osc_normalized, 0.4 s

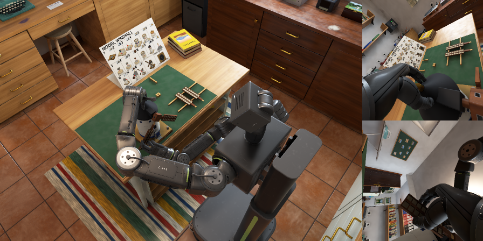R 494 196 123, 100 -2 0, 1 71 70, 30, tips 12 16 105, 20 59 105, 6 59 105, -8 36 47, -18 35 43. L 594 88 253, 2 -1 -100, -71 71 -2, 40, tips 12 -13 105, 20 -64 106, 5 -67 106, -8 -34 55, -18 -33 50. Base. Camera -146 559 1226, 43 -42 -80, -73 -68 -3

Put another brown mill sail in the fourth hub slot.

[0.017, -0.008, -0.009, 0.003, 0.021, 0.000, 0.62, 0.000, 0.000, 0.000, 0.000, 0.000, 0.000, 0.000, 0.000, 0.000, 0.000, 0.000, 0.000, 0.000, 0.000, 0.000, 0.000, 0.000, 0.000, 0.000, 0.000, 0.000, 0.38, 0.001, -0.018, -0.002, 0.003, 0.006, -0.006, 0.000, 0.017, -0.006, 0.000, 0.000, 0.000, 0.000, 0.000, 0.000, 0.000, 0.000, 0.000]
